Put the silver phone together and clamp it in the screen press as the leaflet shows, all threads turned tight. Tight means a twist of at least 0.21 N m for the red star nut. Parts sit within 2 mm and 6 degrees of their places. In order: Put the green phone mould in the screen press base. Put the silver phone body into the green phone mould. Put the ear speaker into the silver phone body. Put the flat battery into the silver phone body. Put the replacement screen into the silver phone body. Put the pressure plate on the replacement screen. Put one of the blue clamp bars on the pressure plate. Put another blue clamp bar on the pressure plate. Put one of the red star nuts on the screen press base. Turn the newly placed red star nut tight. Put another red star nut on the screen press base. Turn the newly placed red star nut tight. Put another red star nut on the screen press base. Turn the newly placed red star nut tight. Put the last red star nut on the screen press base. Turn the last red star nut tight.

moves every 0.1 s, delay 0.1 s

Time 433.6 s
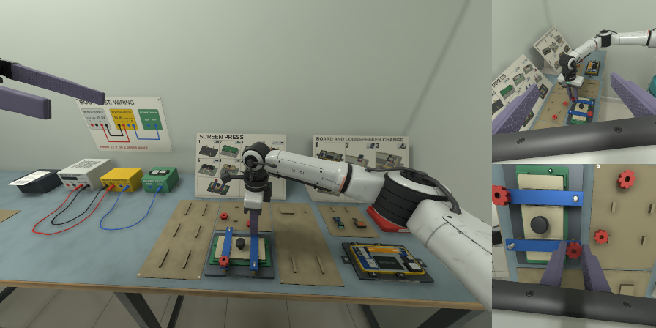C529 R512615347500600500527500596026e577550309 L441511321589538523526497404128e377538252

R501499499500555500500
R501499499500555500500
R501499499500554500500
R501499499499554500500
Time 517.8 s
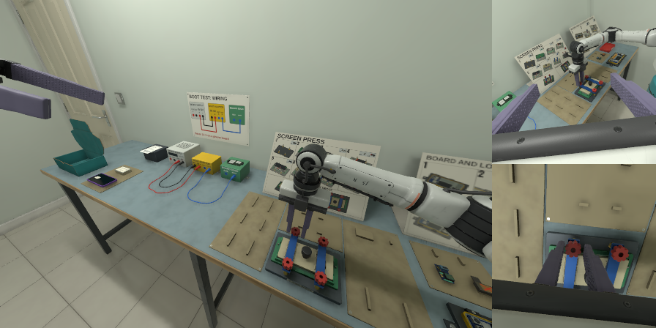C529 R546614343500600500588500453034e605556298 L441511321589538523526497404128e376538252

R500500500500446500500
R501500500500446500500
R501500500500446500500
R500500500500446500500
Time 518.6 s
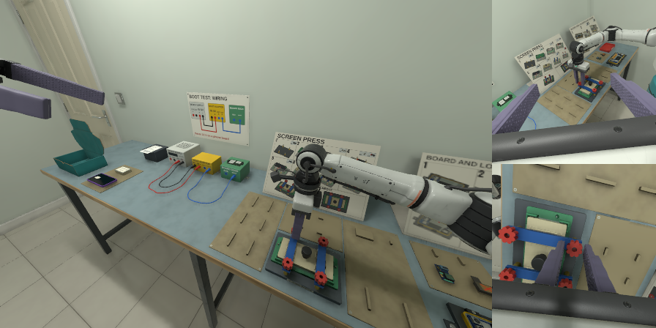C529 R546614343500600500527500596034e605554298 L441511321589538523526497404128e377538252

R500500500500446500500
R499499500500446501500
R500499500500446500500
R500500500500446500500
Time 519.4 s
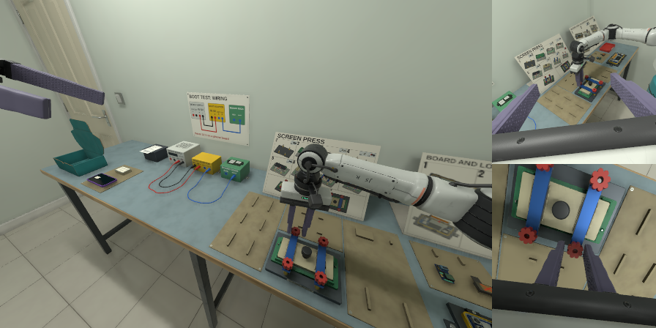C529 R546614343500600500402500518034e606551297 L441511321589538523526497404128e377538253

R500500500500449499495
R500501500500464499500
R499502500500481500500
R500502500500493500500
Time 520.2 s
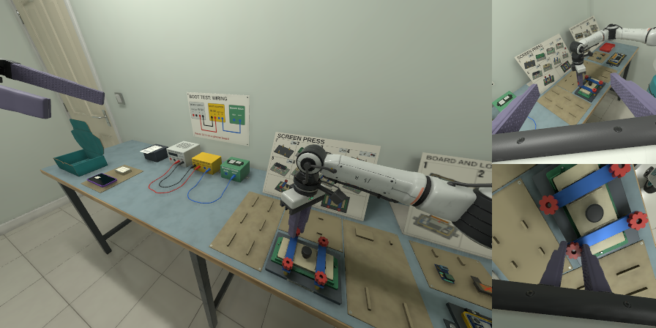C529 R546615343500600500412500452026e606551298 L441511321589538523526497404128e377538253

hold
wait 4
R500501500500523500500
R500501500500546500500
R501501500500554500500
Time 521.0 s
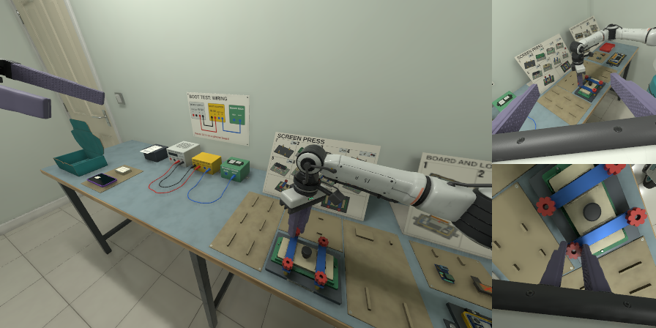C529 R546615343500600500406500466026e606551298 L441511321589538523526497404128e377538253

R501501500500554500500
R501501500500554500500
R501501500500555500500e500500500
R502500500500555500500
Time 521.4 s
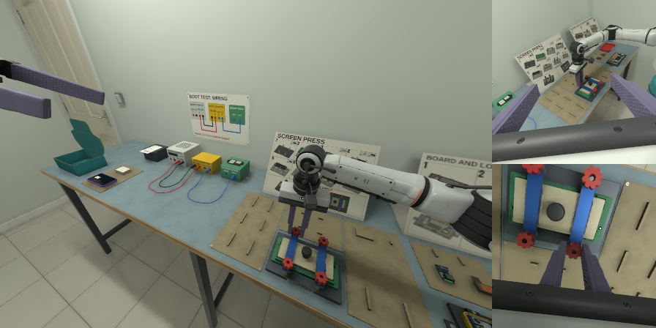C529 R546615343500600500411500546026e606553298 L441511321589538523526497404128e377538252

R502500500500554500500
R502500500500554500500
R502500499500555500500
R502500499500555500500
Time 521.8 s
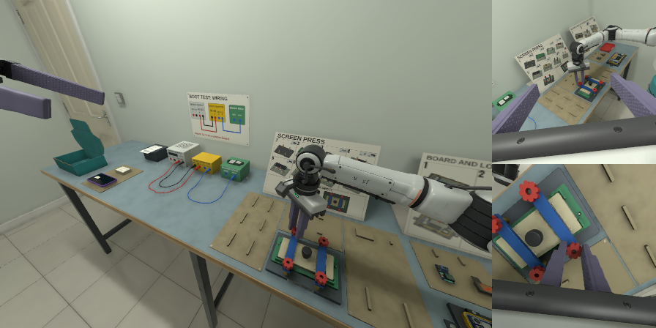C529 R546615343500600500474500597026e605553298 L441511321589538523526497404128e377538252

R503500499500554500500
R503500499500554500500
R502500498500555500500
R502500498500555499500e500500500
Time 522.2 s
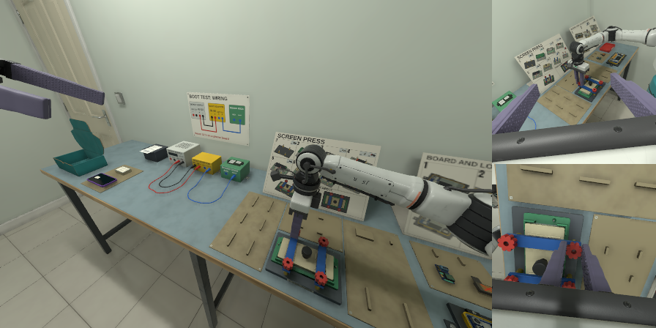C529 R546615343500600500555500584026e605554297 L441511321589538523526497404128e377538252

R502500498499554500500
R502500497499554500500
R502500497499555500500
R501500497499555500500
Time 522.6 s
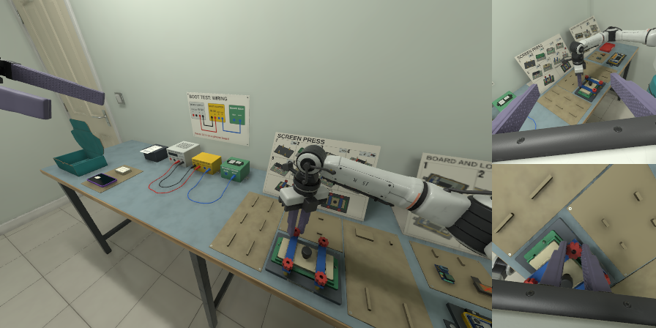C529 R546615343500600501599500515026e605555297 L441511321589538523526497404128e377538252

R501500497499554500500
R501500497499554500500
R501500497499554500500
R500500497499554500500
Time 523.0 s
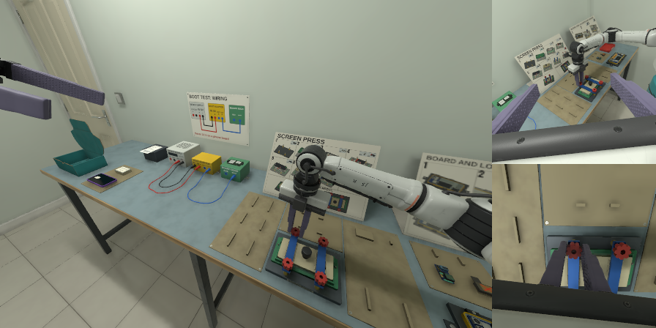C529 R546615343500600501577500436026e605557297 L441511321589538523526497404128e377538252

R500500498499554500500e500500500
R500500498499554500500
R500500498500551501510
R500500499500536501505
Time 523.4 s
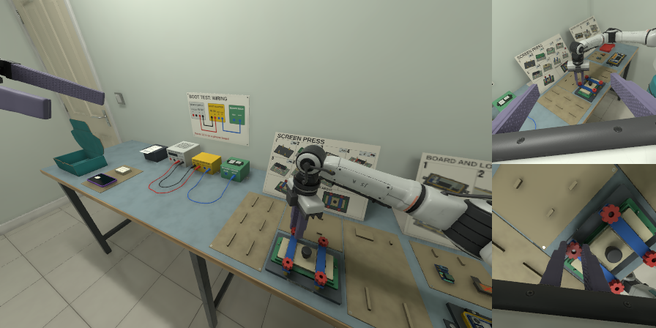C529 R546615343501600500505500400026e605557297 L441511321589538523526497404128e377538252

R500500499499519500508
R500500499499507500500
R499499500500498500500
R500499500500478500500
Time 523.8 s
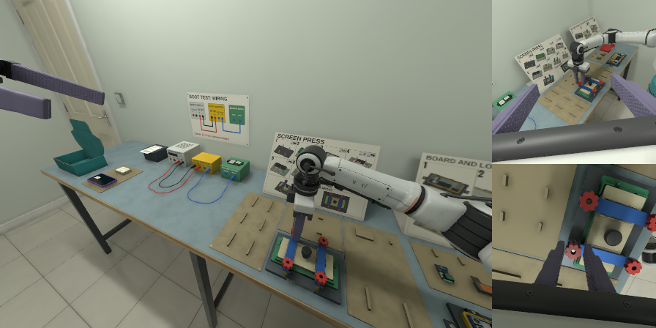C529 R546615343500600500469500405031e605558297 L441511321589538523526497404128e377538252

R500500500500459500500
R500500500500451500500
R500500500500449500500
R500500500500449500500
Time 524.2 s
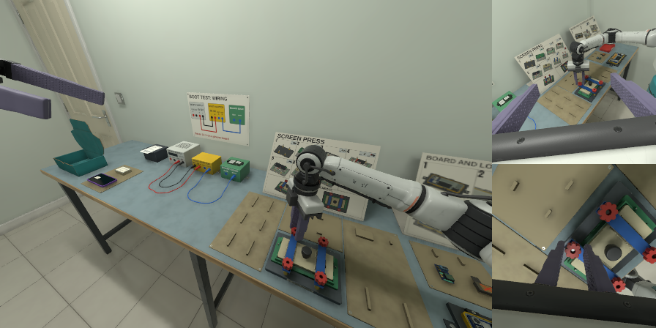C529 R546615343500600500520500402034e605557297 L441511321589538523526497404128e376538252

R500500500500449500500
R500500500500449500500
R500500500500449500500
R500500500500450500500
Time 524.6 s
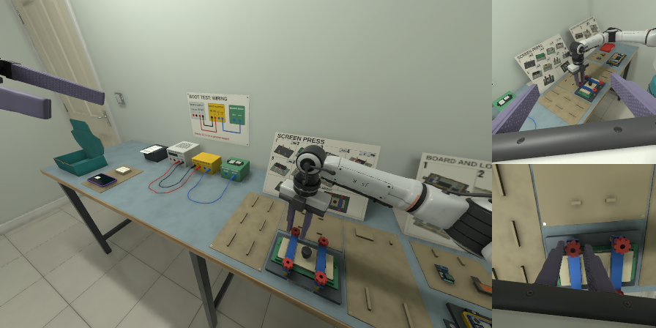C529 R546615343500600500584500445034e605556297 L441511321589538523526497404128e377538252

R500500500500450500500
R500500500500449500500
R500500500499449500500
R500500500499449500500
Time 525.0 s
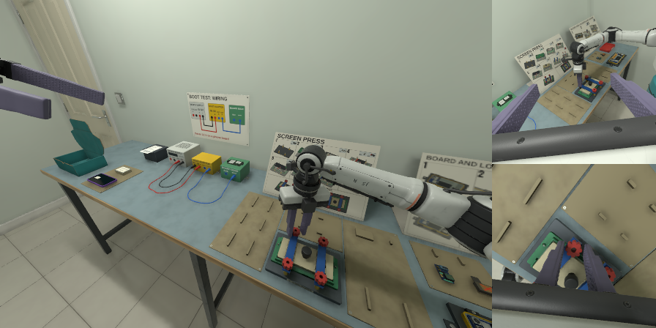C529 R546615343500600500598500520034e605555297 L441511321589538523526497404128e376538252

R500500501500449501500
R500500500500450501500
R500500500500450500500
R500500500500449500500
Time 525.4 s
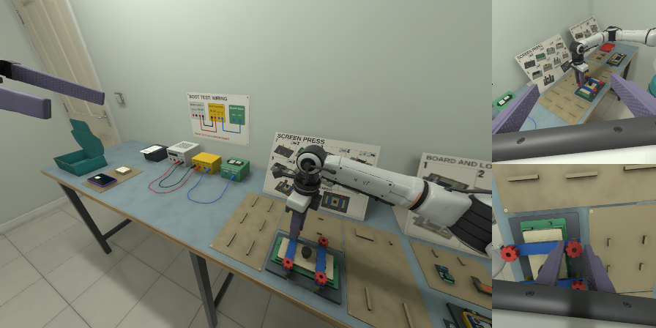C529 R546615343500600500555500583034e606555297 L441511321589538523526497404128e376538252

R500500500500449500500
R500500500500449500500
R500500500500453500495e500494501
R500500500500469500500
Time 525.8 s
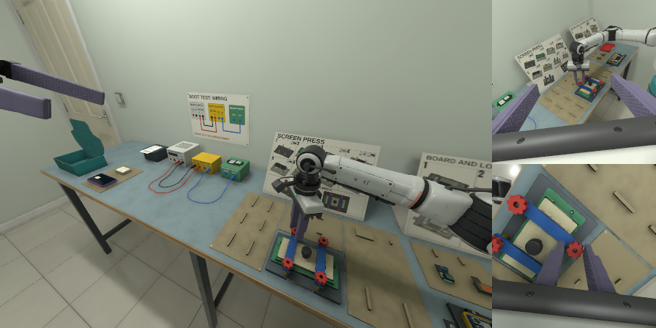C529 R546615343500600500480500598034e606554298 L441511321589538523526497404128e376538252

R500500500500486500500
R500500500
R500500500500499500495
R500500500500500500500
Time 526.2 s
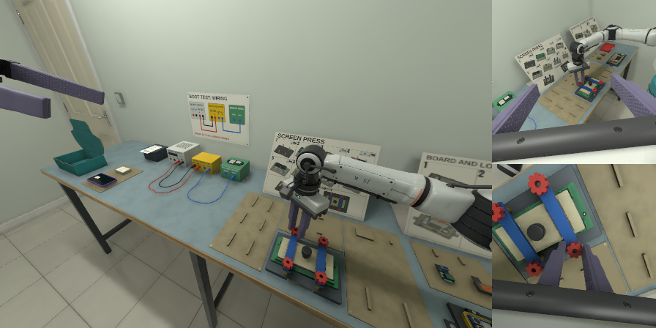C529 R546615343500600500452500588029e606552298 L441510321589538523526497404128e377538253

R501500499500501500495
hold
R501500498499500500495
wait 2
R501500498499522500500
R501500498499543500500
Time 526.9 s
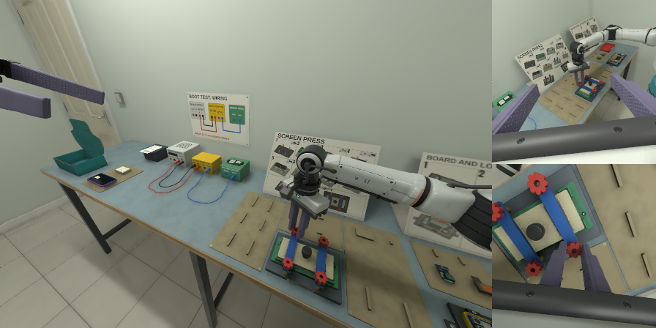C529 R546615343500600500456500590026e606552297 L441510321589538523526497404128e377538252

R501500499499550500500
R501500499499551500500
R501500499500551500500
R501500499500551500500
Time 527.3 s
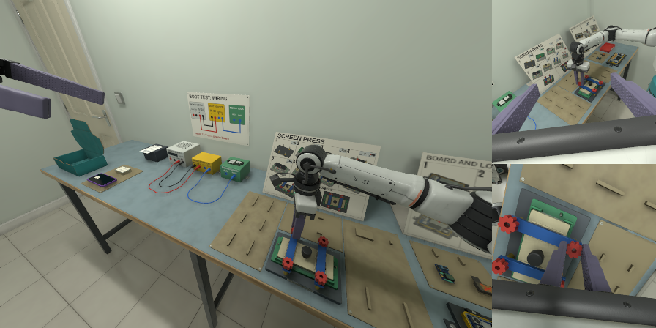C529 R546615343500600500520500598026e606553298 L441510321589538523526497404128e377538253

R501500499500551500500
R501500499500551500500
R501500499500551500500
R501500499500551500500
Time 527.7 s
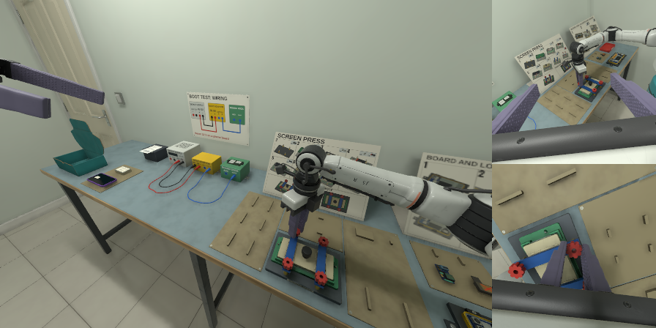C529 R546615343500600500588499548026e605554297 L441511321589538523526497404128e377538252

R501500499500551500500
R501499499500551500500
R501499499500551500500
R501499499500548500500e502498499
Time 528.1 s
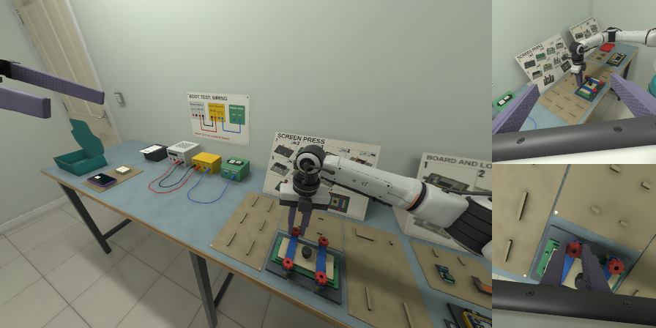C529 R546615343500600500596500473026e605556297 L441511321589538523526497404128e377538252

R501499499500534500500
R501499499500519500500
R501499499500512500500
R501499499500510500500
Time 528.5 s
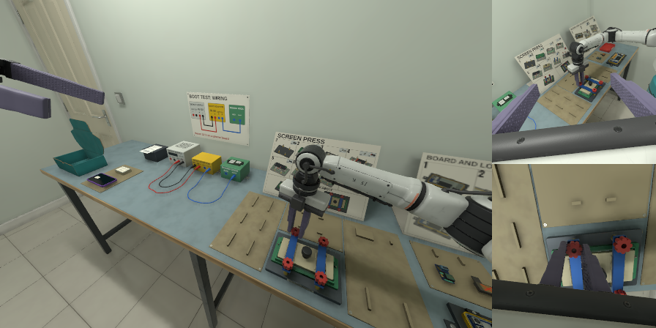C529 R546615343500600500575500434026e605556298 L441511321589538523526497404128e377538252

R501499499500506500500
hold
hold
R501499499500510500500
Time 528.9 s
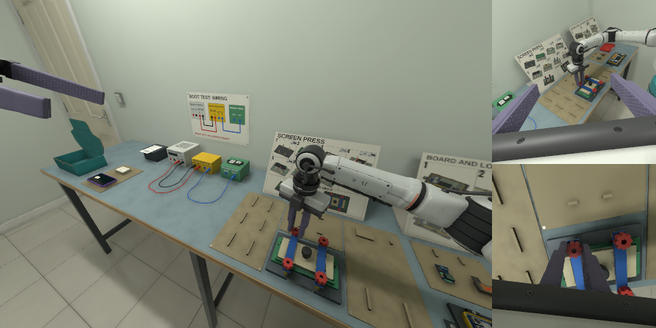C529 R546615343500600500571500429026e605556298 L441511321589538523526497404128e377538252

R501499499500518500500
R501499499500516500500
R501499499500513500500
R501499499500512500500
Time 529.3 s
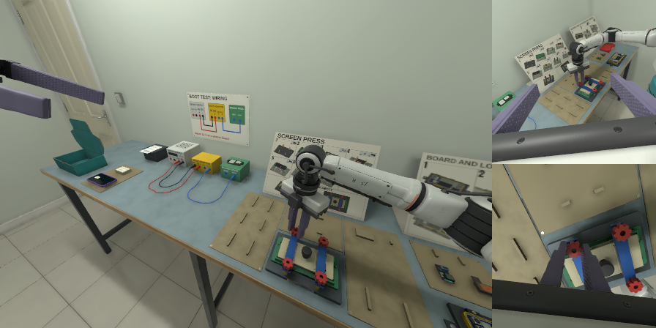C529 R546615343500600500555500416026e605556297 L441511321589538523526497404128e377538252

R501499499500510500500
R501499499500507500500
hold
hold
